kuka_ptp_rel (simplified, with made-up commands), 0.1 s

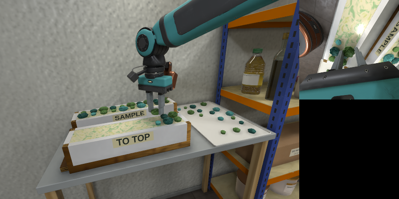R joints -34 12 96 0 72 84, 647 387 129, 0 -1 -100, 77 64 0, 34. Camera 184 507 334, 92 -20 -33, -23 -97 -5

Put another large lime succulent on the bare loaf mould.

GRIP(31.2)
